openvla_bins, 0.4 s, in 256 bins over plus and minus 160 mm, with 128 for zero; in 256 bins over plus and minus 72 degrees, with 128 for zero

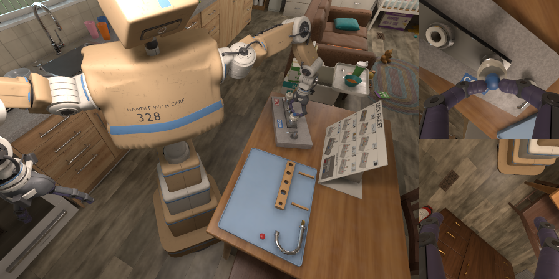R -387 178 517, 2 65 76, 94 -26 20, 126, tips 0 -74 146, 0 74 147. L 485 -148 1154, 3 65 76, 49 65 -58, 14, tips 0 21 132, 0 -10 132. Base. Camera 1663, -2 -65 -76

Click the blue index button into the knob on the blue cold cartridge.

127 128 128 128 128 128 255 128 128 128 128 128 128 128 133 132 128 128 128 0 128 128 128 128 128 128 128 128 128
